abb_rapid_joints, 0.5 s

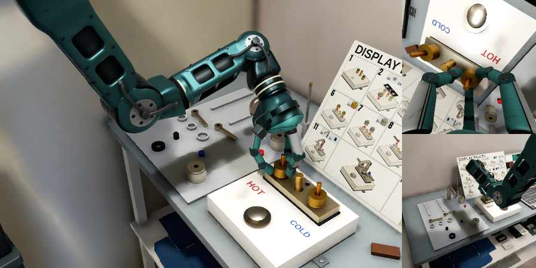R joints 9 16 85 -54 -99 -98, 445 -180 91, -5 -23 -97, 18 96 -23, 34, tips 0 -24 153, 22 13 153, -23 13 151. Torso joints 829. Base. Camera -131 -602 693, 52 61 -59, 74 -67 -4
MoveAbsJ [8.7,16.2,85.0,-54.3,-98.6,-98.2], vmax, fine, tool0;
g_MoveTo 33.9;
Set_thumb [0.0,-23.8,152.7];
Set_index [21.7,12.5,152.8];
Set_middle [-23.2,13.4,151.4];
Set_torso [828.6];
Set_base [0.0,0.0,0.0];

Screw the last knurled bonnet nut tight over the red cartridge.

MoveAbsJ [19.3,-1.0,107.1,-22.9,-57.1,-152.3], vmax, fine, tool0;
g_MoveTo 17.2;
Set_thumb [0.0,-18.9,152.8];
Set_index [18.8,10.8,152.5];
Set_middle [-22.7,13.5,152.5];
